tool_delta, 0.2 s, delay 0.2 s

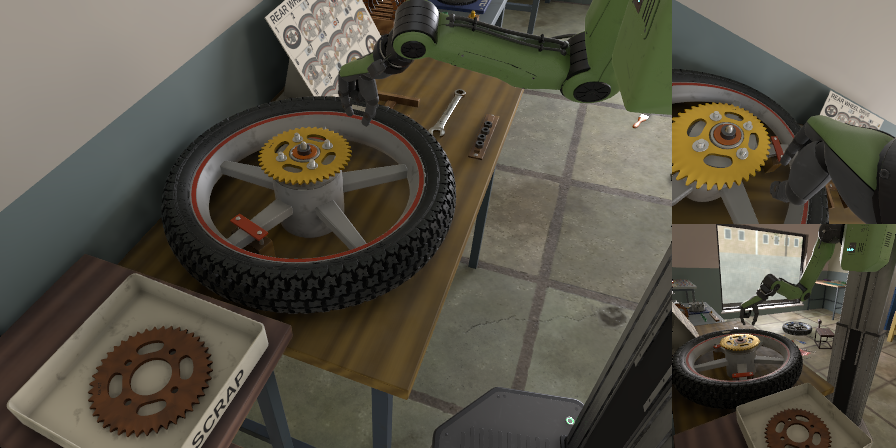R 8 569 872, -5 100 0, -68 -4 74, 15, tips 15 26 124, 15 68 126, 6 43 74, -10 40 66. Base. Camera 777, -4 70 71, 100 6 0

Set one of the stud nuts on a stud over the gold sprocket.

R406472523497502524501t500500500i500500500m500500500r500500500 B500500500
